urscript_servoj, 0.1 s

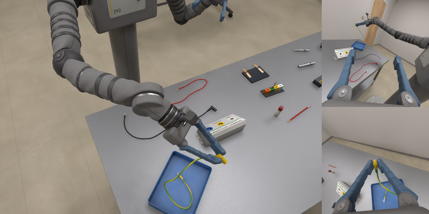R joints 81 20 -64 53 88 -49 -169, 871 -84 306, 72 48 -50, 52 -85 -6, 11. L joints -15 21 62 139 -93 110 -63, 292 310 321, 55 -83 -9, -81 -56 17, 124. Camera 1037 -373 915, -51 31 -80, 50 87 2
servoj([1.4085, 0.3454, -1.1256, 0.9329, 1.5272, -0.8623, -2.9465]) # right
rq_move(232) # right
servoj([-0.2613, 0.3707, 1.0783, 2.4182, -1.6218, 1.9144, -1.0909]) # left
rq_move(0) # left

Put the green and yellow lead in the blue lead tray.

servoj([1.3765, 0.3319, -1.1599, 0.8789, 1.5184, -0.8370, -2.9158]) # right
rq_move(255) # right
